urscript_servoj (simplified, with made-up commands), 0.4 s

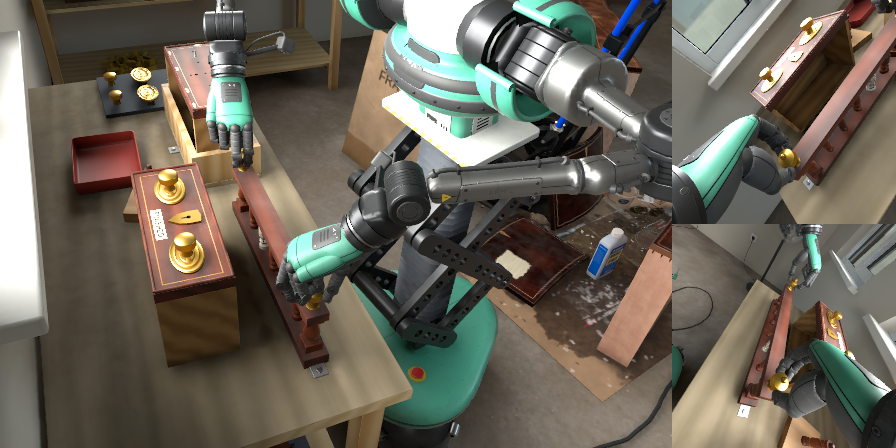R joints 122 51 -119 119 101 -37 -6, 446 -62 139, 2 0 -100, 39 92 1, 20, tips 15 28 124, 24 64 126, 5 61 125, -10 43 56, -22 42 51. L joints 128 76 -127 111 95 -43 -2, 511 283 138, 1 0 -100, -84 55 -1, 20, tips 13 -27 124, 24 -63 125, 6 -60 125, -10 -42 56, -22 -42 51. Torso joints 235. Camera 839 774 773, -45 -61 -65, -83 55 6
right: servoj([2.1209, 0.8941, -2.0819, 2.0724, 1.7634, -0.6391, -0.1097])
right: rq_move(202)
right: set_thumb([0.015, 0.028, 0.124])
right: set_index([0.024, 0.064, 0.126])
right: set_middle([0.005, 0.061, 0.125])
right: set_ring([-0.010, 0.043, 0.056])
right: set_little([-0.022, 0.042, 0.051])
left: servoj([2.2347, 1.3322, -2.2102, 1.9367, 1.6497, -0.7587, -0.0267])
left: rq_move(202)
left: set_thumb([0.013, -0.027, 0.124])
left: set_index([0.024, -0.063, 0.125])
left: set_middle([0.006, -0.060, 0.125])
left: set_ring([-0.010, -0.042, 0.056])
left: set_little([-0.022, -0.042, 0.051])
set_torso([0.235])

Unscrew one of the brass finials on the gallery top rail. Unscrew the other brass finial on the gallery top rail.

right: servoj([1.7636, 0.8235, -1.6923, 1.7893, 2.1258, -1.0888, -1.0210])
right: rq_move(241)
right: set_thumb([0.017, 0.052, 0.115])
right: set_index([0.021, 0.046, 0.119])
right: set_middle([0.005, 0.048, 0.119])
right: set_little([-0.022, 0.042, 0.050])
left: servoj([2.0706, 1.3049, -2.0231, 2.1238, 1.0427, -1.0575, 1.0617])
left: rq_move(242)
left: set_thumb([0.018, -0.051, 0.116])
left: set_index([0.021, -0.048, 0.120])
left: set_middle([0.005, -0.047, 0.119])
left: set_ring([-0.011, -0.043, 0.055])
set_torso([0.236])
